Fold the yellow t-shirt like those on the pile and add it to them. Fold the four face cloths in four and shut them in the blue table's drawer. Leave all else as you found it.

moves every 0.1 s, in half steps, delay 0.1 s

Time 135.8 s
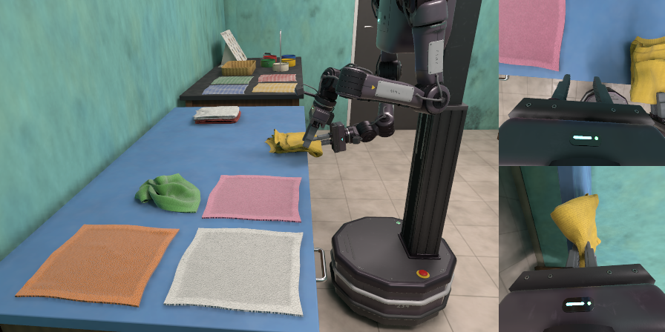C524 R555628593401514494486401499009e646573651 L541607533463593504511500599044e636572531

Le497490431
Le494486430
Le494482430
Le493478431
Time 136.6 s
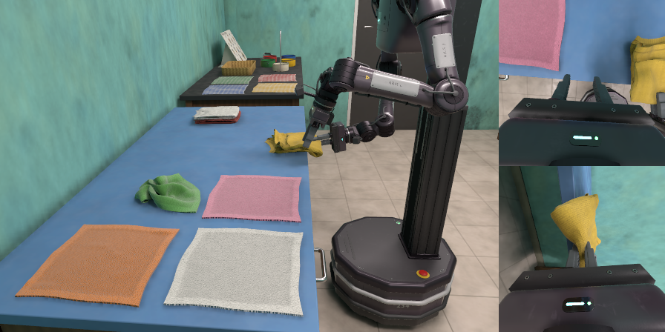C524 R555628593401514494486401499009e646573651 L541607533463593504511500599044e633563501

Le481462440
Le480460442
Le478456446
L504498498500500500496e480456450
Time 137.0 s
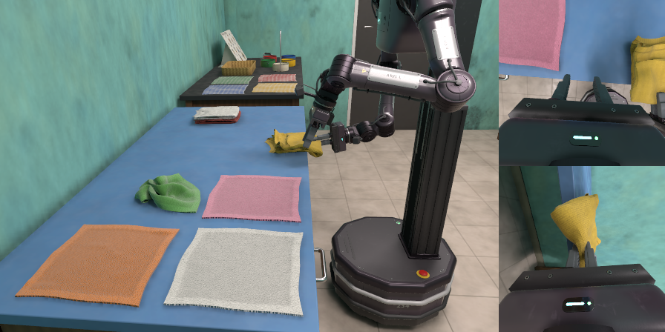C524 R555628593401514494486401499009e646573651 L541607533463593504511500599044e629554488

L507500483e499462460
L509500470
L508500477
hold
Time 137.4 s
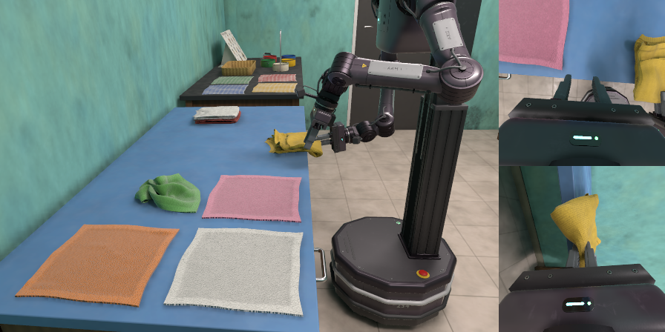C524 R555628593401514494486401499009e646573651 L542607529463593504511500599040e630548482

hold
hold
hold
hold
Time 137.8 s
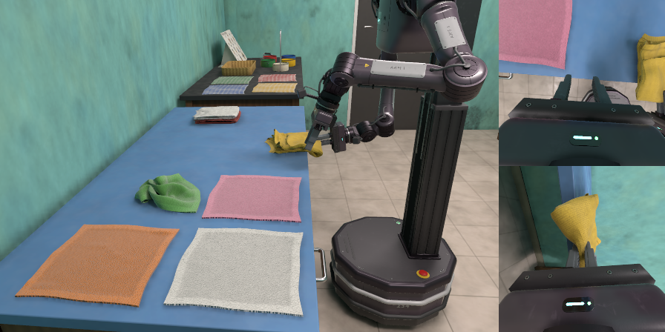C524 R555628593401514494486401499009e646573651 L542607528463593504511500599040e630548482

L503498501
hold
L504498503
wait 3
R495488503500500496500
R488476502501500493500
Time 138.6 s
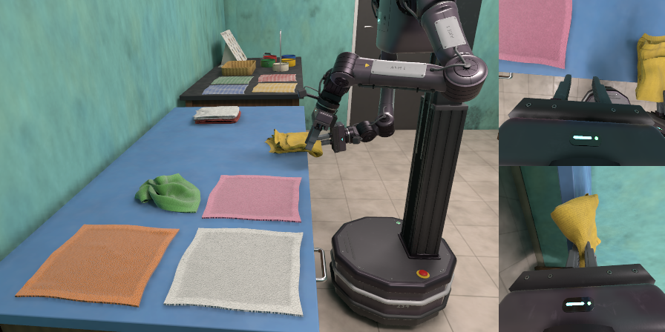C524 R555628593401515494485401499009e646573652 L543607528463593504511500599040e630548482

R483468502500500491500
R480464504499502489500
R475462504500502487500
R475460504500502487500
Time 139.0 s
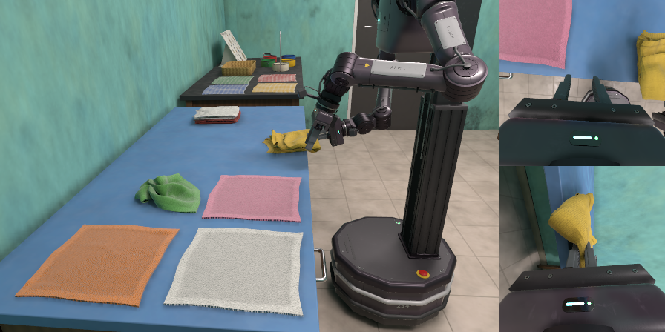C524 R550621593403523495477403499009e645573658 L543607528463593504511500599040e630548482

R475456509500500487500e484500525
R472454511501500486500
R469452514500502484500
R469452519499502482500
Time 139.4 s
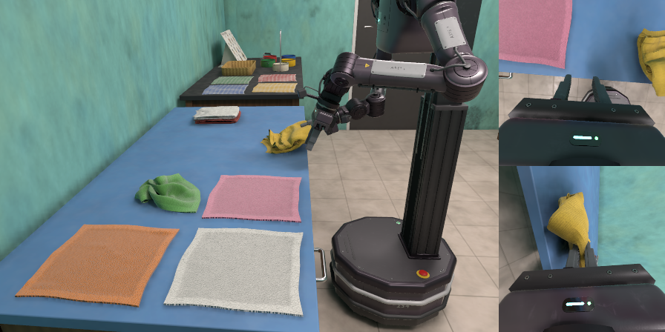C524 R544611595406534496466406499009e642572663 L543607528463593504511500599040e630548482

R468452521500502484500
R469452523500502484500
R469454526499502482500
R469454530499502482500
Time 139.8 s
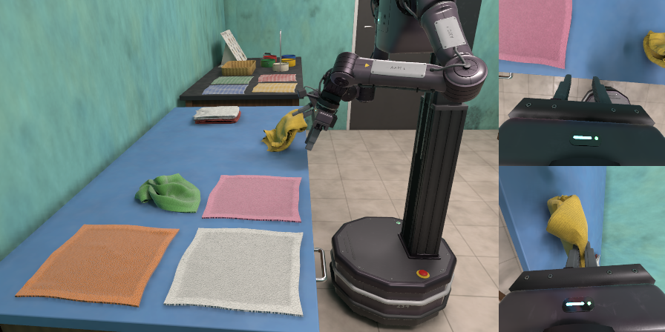C524 R537601599411546497454411499009e639572665 L543607528463593504511500599040e630548482

R470456532500502484500
R471460534500502484500
R471462534500502484500
R471464536500502484500
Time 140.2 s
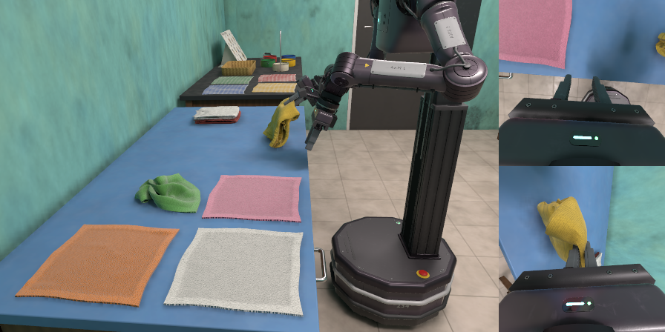C524 R530592606418557498443418500009e633572665 L543607528463593504511500599040e631548482

R474466537500502484500
R479470536501502486500
R479474534500502487500
R481478533501502488500
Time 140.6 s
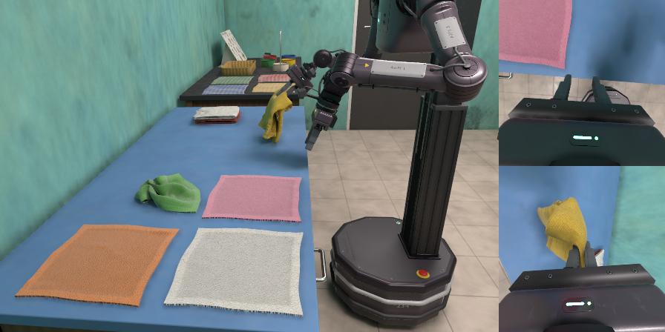C524 R524585614425566500434425500009e627572665 L543607528463593504511500599040e631548482

R486480528502502490500
R488482524500500491500
R492490515
R501496506
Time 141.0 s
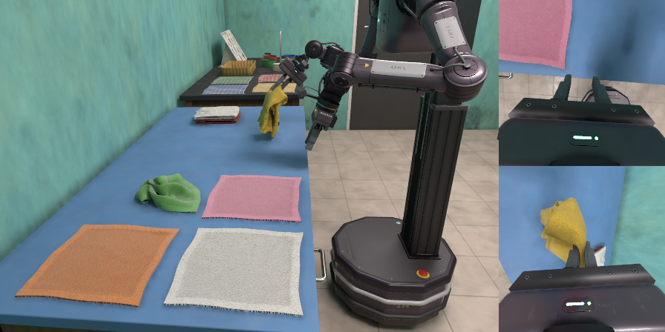C524 R520581619430572500428430500009e623571665 L542607528463593504511500599040e631548482

hold
R503498501
hold
hold
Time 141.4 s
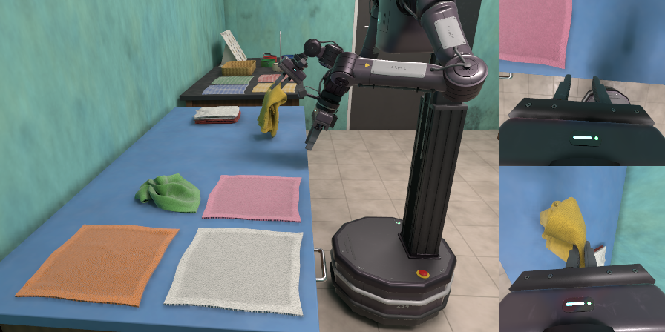C524 R520581620430572500428430500009e623571665 L543607528463593504511500599040e631548482

hold
hold
hold
hold
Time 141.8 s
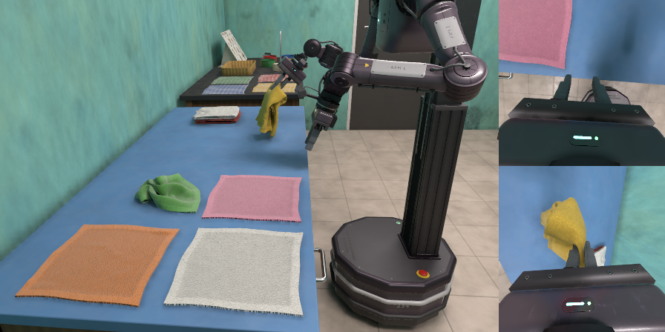C524 R520582619430572500428430500009e623571665 L543607528463593504511500599040e631548482

hold
hold
hold
hold
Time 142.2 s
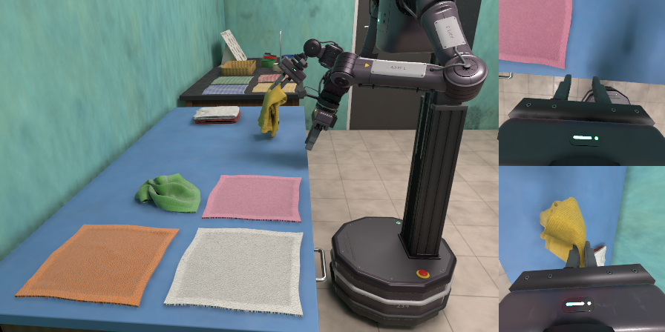C524 R520582619430572500428430500009e623571665 L543607528463593504511500599040e631548482

hold
hold
hold
hold
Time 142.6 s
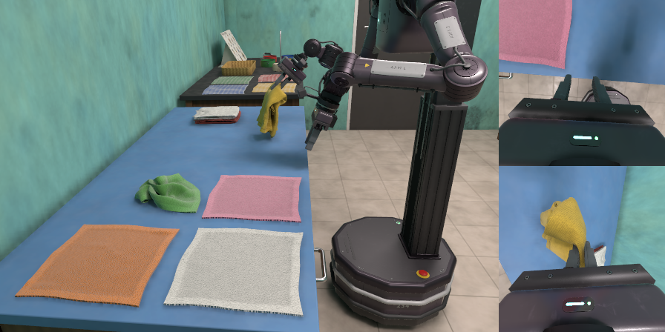C524 R520582619430572500428430500009e623571665 L543607528463593504511500599040e631548482

hold
R477496512498504492500
R452494521495510487500
R440494523494510485500 L501500502
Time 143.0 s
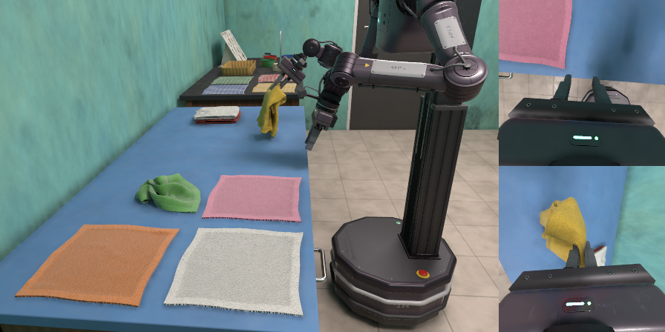C524 R516581621433574501426433503009e619571661 L543607528463593504511500599040e631548482

R443494524494510485500
R445492525494510485500
R445492525494510485500
R445492525494510485500
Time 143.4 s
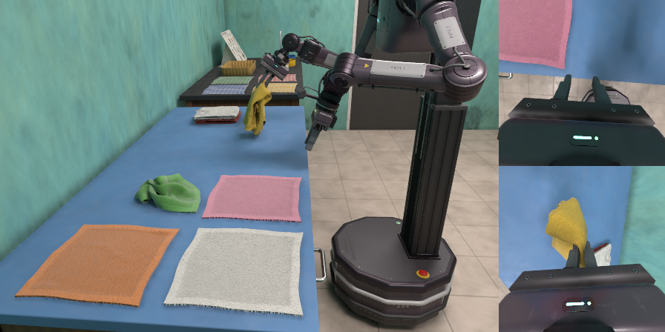C524 R503580626443582502419443511008e607568652 L543607528463593504511500599040e631548482

R444492523494510485500
R443492524494510485500
R443492526494510485500
R445492525494510485500
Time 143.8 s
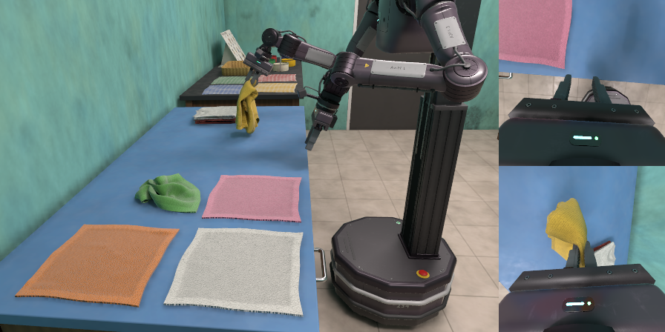C524 R490579631453588503414454520008e593560646 L543607528463593504511500599040e631548482

R449490523495512487500
R469492514491522491500
R493494508486530499500
R504494507486534503500
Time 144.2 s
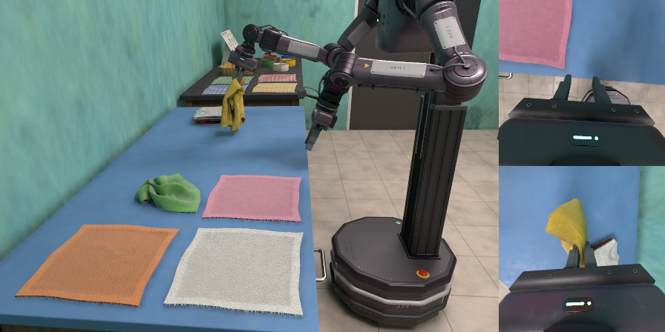C524 R480578635462592503414463534008e585553643 L542607528463593504511500599040e631547482

R504494507486536503500
R501494506485536501500e487484484
R499496507485534501500
R498496505485534501500
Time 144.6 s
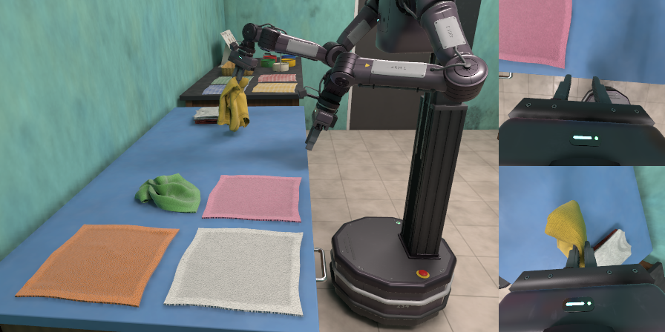C524 R480577636461592502427468560008e583551641 L543607528463593504511500599040e631547482

R502496508487536500500
R504494507487536500500
R501494506485536501500
R501494506485534501500
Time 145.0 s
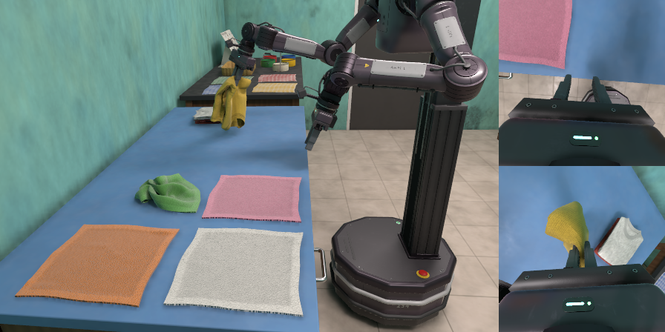C524 R480577637461592503446475581008e582549640 L543607528463593504511500599040e631547482

R501496506485534501500
R501496506485536501500
R503496505487534500500
R503496505491520500500
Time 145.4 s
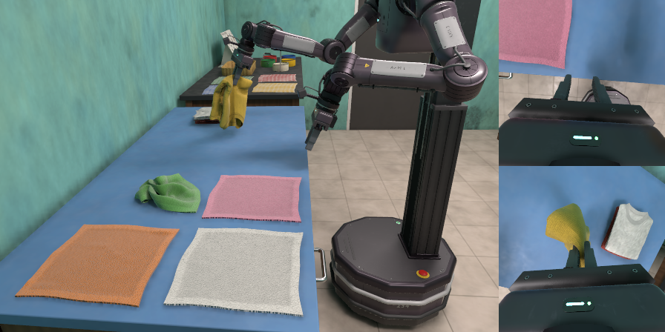C524 R479576638461592503470485594008e580547638 L543607528463593504511500599040e631547482

hold
R504496503
hold
hold
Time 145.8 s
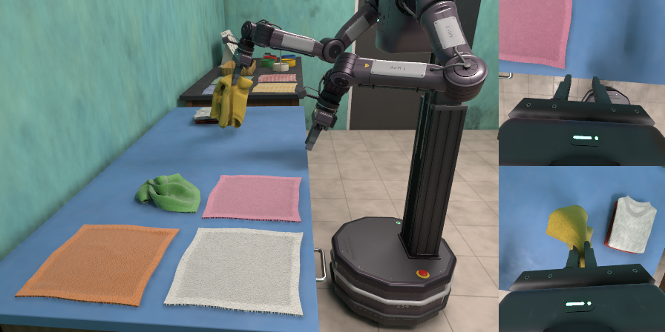C524 R479576638461592502476487596008e580546638 L543607528463593504511500599040e631547482

hold
R502498504494516501500
R501496506487530500500
R503494505485534501500e493490495
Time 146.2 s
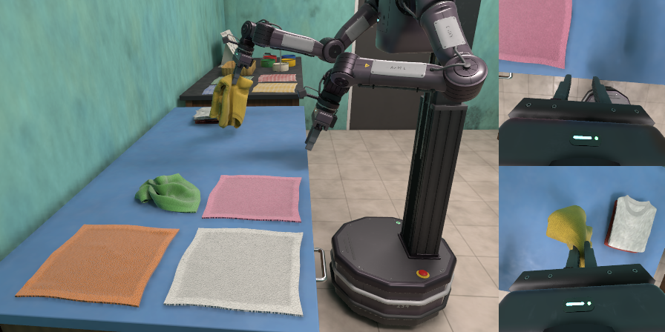C524 R479576638461592503483490598008e579545637 L543607529463593504511500599040e631547482

R503496505485536501500e496496500
R501496506485536501500
R502494508485534501500e496496502
R501494506485534501500e498498505
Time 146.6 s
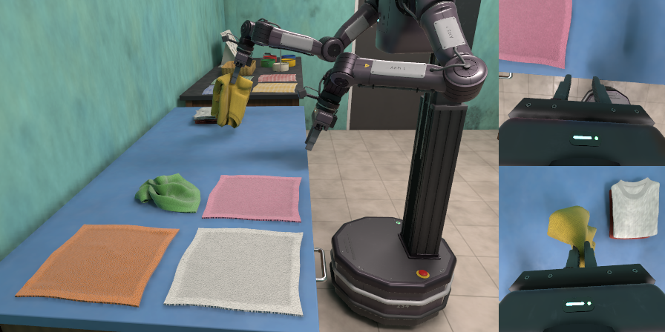C524 R479575639461592502510502599008e579545637 L543607528463593504511500599040e631548482

R502496508485536501500
R502494508485536501500e497494499
R503494505485534501500e496494497
R501496506485534501500e495494498
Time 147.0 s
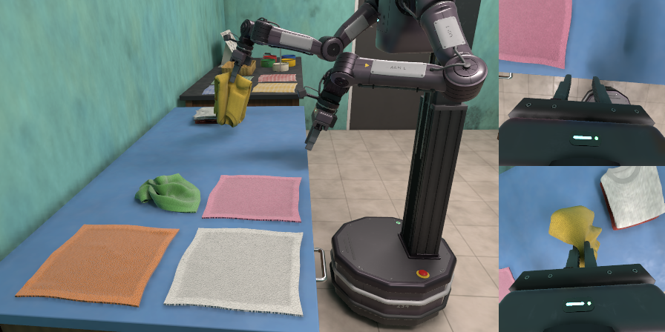C524 R479575640461592502536513592008e579545638 L543607528463593504511500599040e631547482

R501494506485534501500
R502494508487536500500e496496502
R503494505485536501500e496496502
R504496507485534501500e498498501
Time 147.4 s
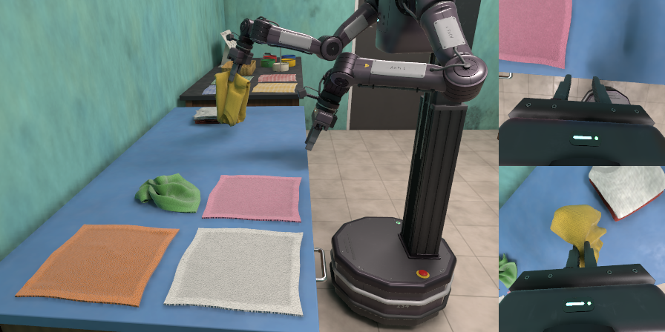C524 R478574641462592503559523577008e578544638 L543607528463593504511500599040e631547482

R501494506485534501500e496494497
R501496506485534501500
R502496504485534501500e496494497
R503494505485536501500
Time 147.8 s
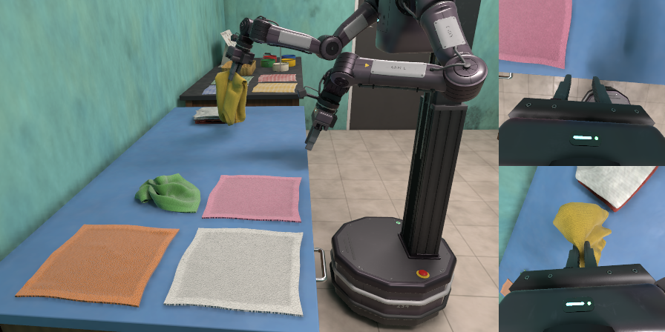C524 R478574642461592502577531556008e578544638 L543607529463593504511500599040e631547482

R502494508485536501500e496496502
R502494508485534501500e497496504
R502496508487534500500e497498504
R501496506485536501500e497496499
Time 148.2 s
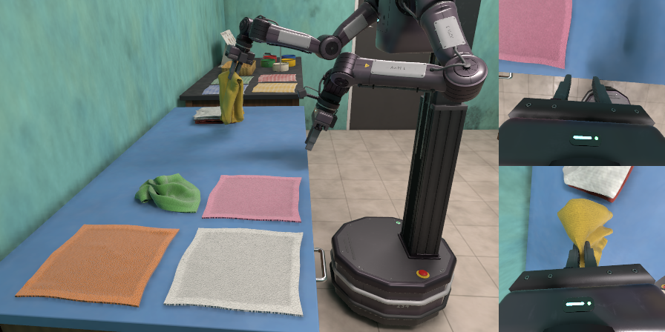C524 R478573643461592502588536530008e577543639 L543607528463593504511500599040e631547482

R501496506485536501500
R503494505485534501500e495492496
R503494505487532500500
R503496505492520502500e497498499
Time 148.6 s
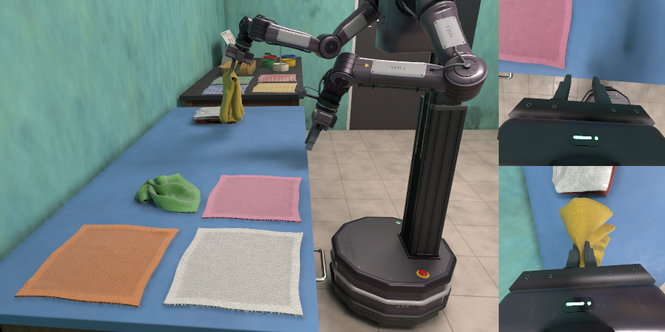C524 R477572644461592502592539501008e577542639 L543607528463593504511500599040e631547482

hold
R504498503500500500500
hold
hold
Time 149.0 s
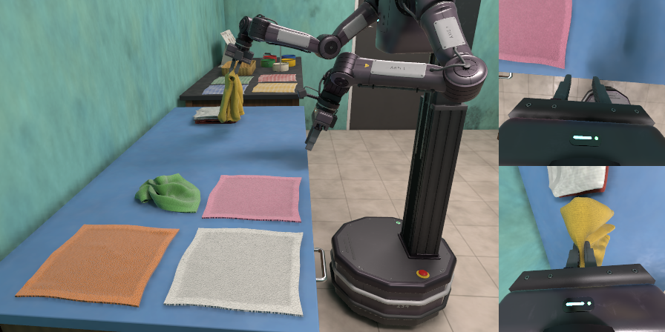C524 R477572645461592502592539495008e577543639 L543607528463593504511500599040e631548482

hold
hold
hold
hold
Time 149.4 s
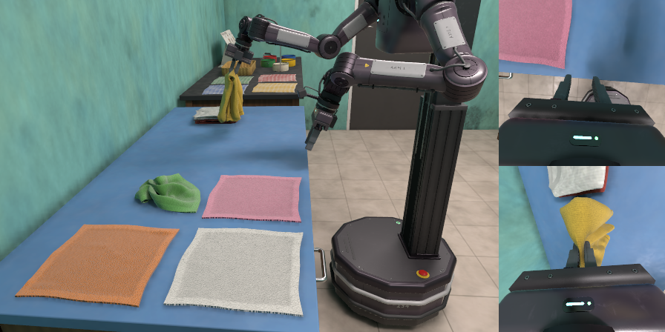C524 R477572645461592502592539495008e577543639 L543607528463593504511500599040e631548482

hold
hold
hold
hold
